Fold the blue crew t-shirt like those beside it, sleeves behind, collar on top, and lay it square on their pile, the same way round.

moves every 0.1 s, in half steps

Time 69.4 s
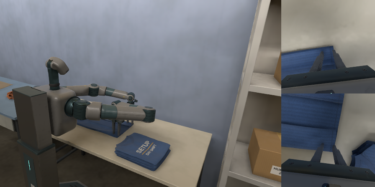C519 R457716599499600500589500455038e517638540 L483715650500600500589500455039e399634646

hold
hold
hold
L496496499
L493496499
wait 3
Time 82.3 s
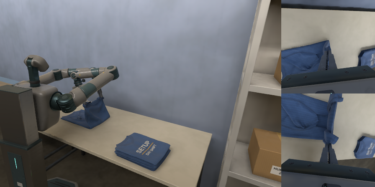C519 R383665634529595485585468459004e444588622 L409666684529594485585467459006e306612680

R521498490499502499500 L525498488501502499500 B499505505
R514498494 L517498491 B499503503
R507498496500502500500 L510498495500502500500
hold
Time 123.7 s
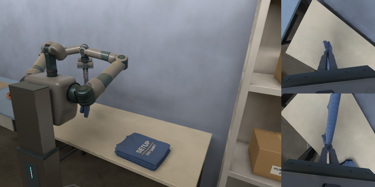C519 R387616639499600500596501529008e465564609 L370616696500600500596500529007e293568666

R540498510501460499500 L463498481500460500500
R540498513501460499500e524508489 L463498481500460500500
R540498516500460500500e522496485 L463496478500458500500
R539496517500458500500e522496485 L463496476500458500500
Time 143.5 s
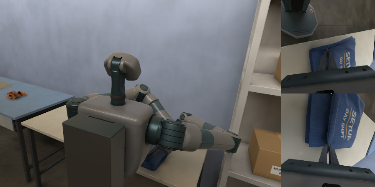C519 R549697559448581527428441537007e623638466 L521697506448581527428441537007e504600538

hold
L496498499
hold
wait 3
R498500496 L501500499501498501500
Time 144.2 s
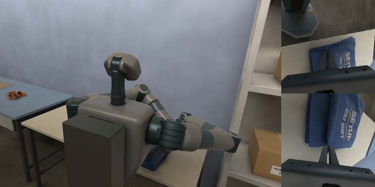C519 R549697559448581527428441537007e623638466 L521697506448581527428441537007e503600538

R503502494501500501500 L504504496
R508506491 L510506493
R514508488502500504500 L514508488502500504500
R515510487 L517510485e515526481
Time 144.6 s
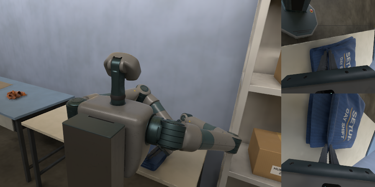C519 R550698558447580527429440537007e624639464 L523698505447580527429440536007e505601536

R518512487502500504500 L517514485502500504500e516536483
R519514485e506508479 L519514485503500503500e515536481
R519516485502500504500e508510477 L518516487
R518512487 L518512487503500503500e512532481
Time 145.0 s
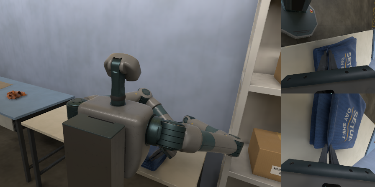C519 R553700556445579528430438536008e625640460 L526700503445579528430438536007e508606533

R517514485 L515514487e507544487
R514512488501500501500 L514512488e503546491
R512512490 L512512490e500544494
hold
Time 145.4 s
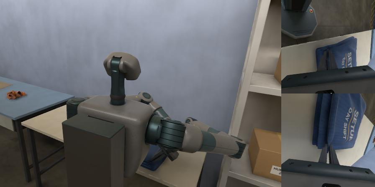C519 R555702555444577529431437536008e626641457 L528702502443577529431436535008e509612531

hold
hold
hold
hold
hold
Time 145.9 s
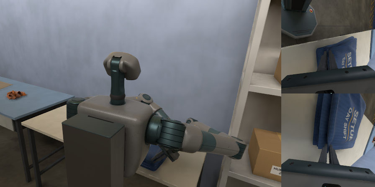C519 R556702555443577529432436536008e626641457 L529703501443577529432436535008e509614531

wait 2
R503498497498500496500 L501496496
R504492496497500494500 L504490496497500494500
R508488494497500492500 L505488494497500492500
R510490493495500490500 L510490493495500490500
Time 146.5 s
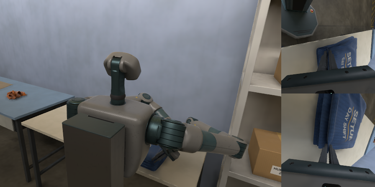C519 R557702554444578529431437536008e627640457 L529702501444578529431437535007e509613531

R511494491494498489500 L511494491494500489500
R511496491495498490500 L514496491494500489500
R510498493497500492500 L510500493
R508500494497500494500 L508500494497500494500
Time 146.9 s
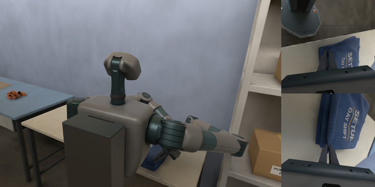C519 R559701553448581526428442537008e627638457 L532701500448581526428442537007e508612532

L504502496498500496500
hold
hold
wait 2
R494496500500500497511 L494496500499500499511
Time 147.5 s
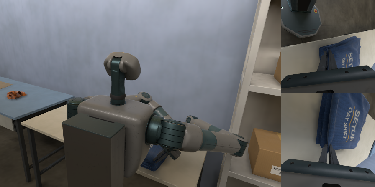C519 R559701553449582526427443538008e627638458 L532701499449582526427443538007e508612532

R490494502500500497527 L492494503499500499527
R485488505 L485490508
R482486508 L482486508
R483488506500500500500 L485488505
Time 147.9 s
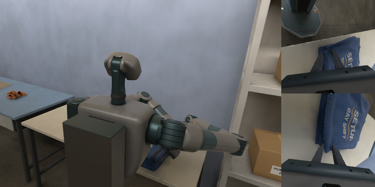C519 R558700553450582526427443538035e627637459 L531700500449582526427443538034e506611534

R492492503
R503496497498500496500 L501498496498500496500
R514498491497500492500 L511500491497500492500
R521500487494500486500 L521500487495500487500
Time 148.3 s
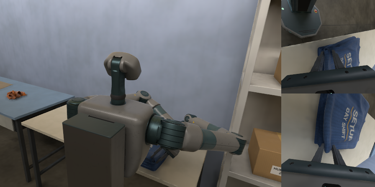C519 R558699554451583525426445538035e627636460 L531699500451583525426445538034e506610535

R528500482492500485500 L526500484492500485500
R533500479490500482500 L533500482490500482500
R539500479490500479500 L539502479490500479500
R540500478488500478500 L540502478488500478500
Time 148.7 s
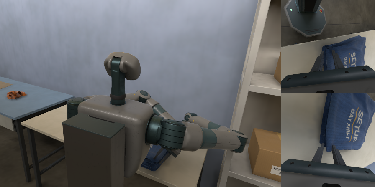C519 R563700551459589521421454541035e628633460 L536700498459589521421454541034e505610536

R540500475488500478500 L542500476488500478503
R542496476488500478500 L542496476488500478500
R539492476488500478507 L539492476488500478505
R536484479488500478500 L536486479489500476500
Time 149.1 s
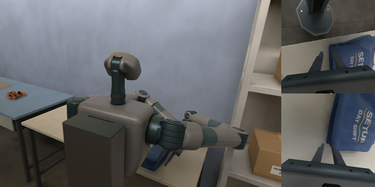C519 R570700547470594515416466543042e629629461 L543700494470594515416466543042e503610538

R531476482488500478508 L531476482489500476508
R521462487488500478500 L521462487490500479500
R513448493490500479510 L512450490490500482510
R500434497491500480500 L500436497490498482500
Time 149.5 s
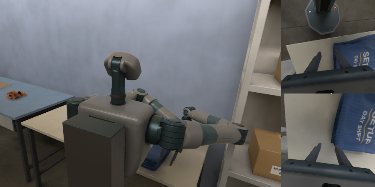C519 R575695545481598510413479545060e628624464 L547695492481598510413479545060e500607541

R489424503491500483510 L489424503491498483510
R478414509491500483500 L478414509491500483500
R468410514491500483510 L469410515491500483510
R466414515491500483500 L466416515492500485500
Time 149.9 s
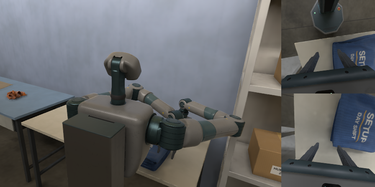C519 R573682546491599505412489546080e626616472 L545682493491599505411490545080e492600548

R468426514493500487500 L468428514493500487500
R478450509495500490500 L476452508
hold
L494490500
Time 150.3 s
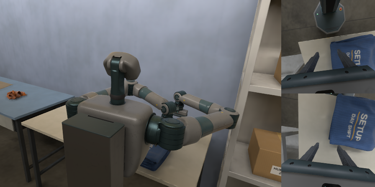C519 R569673548497600502411496546080e622610479 L541673495497600502411496546080e485595553

L499496499500500500500
hold
R496498499
hold
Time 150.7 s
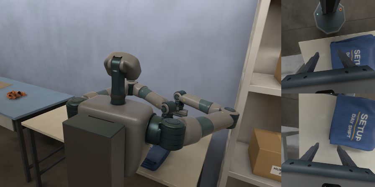C519 R569673548497600502411497546080e622610479 L542673495497600502411496546080e485595553

R496498499
R496498499
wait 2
R493488502500500500504 L492490500500500500504
R487478505500500500511 L487478502500500500511
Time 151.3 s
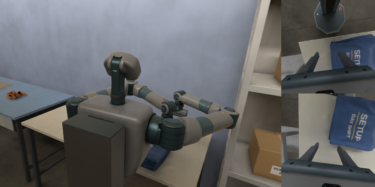C519 R569673548497600502411496546084e621610479 L541673495496600502411496546085e485595553

R483464509499500499500 L480466503
R481456512499498499508 L476456505500500497508
R478446515 L472446506
R476440516499500499510e481460529 L469440507500500497510
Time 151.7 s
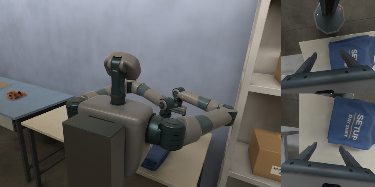C519 R566667550497600501411497546099e619607482 L538667496497600502411497545099e482591555

R472434518499500499500e475458532 L468436508499500499500e476478508
R472432518498500496508 L468434508499500499508e464464515
R472432518 L468432508497500497500e458456515
R472434518500500497507 L466434507497500497507e459456514
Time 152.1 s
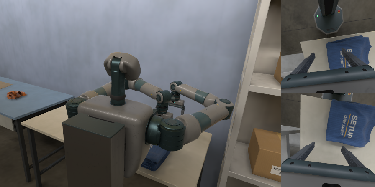C519 R562656553499600501411499545117e615600487 L534657497499600501411498545117e476585557

R475438515499500499500 L468438508
R476442513499500499504 L472444506499500499504
R481452512 L476454505
R483462509 L480462503
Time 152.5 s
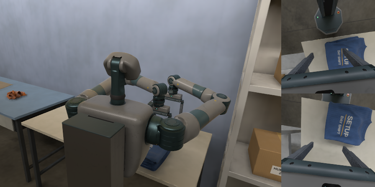C519 R559648555499600500411500546128e612594491 L530648498500600500411500545128e471579559

R489476506 L486474500
R493486502 L492486500
hold
hold
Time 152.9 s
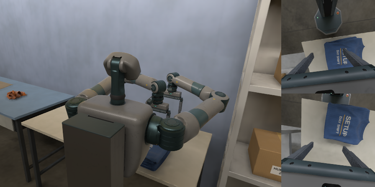C519 R558644557500600500411500546128e610592492 L528644499500600500411500545128e469577559

hold
hold
hold
hold
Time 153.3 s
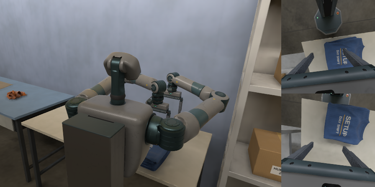C519 R558644557499600500411500546128e610592492 L528644499500600500411500545128e469577559

hold
hold
hold
hold
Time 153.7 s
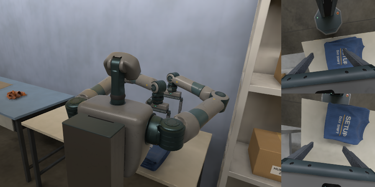C519 R558644557500600500411500546128e610592492 L528644499500600500411500545128e469577559

done
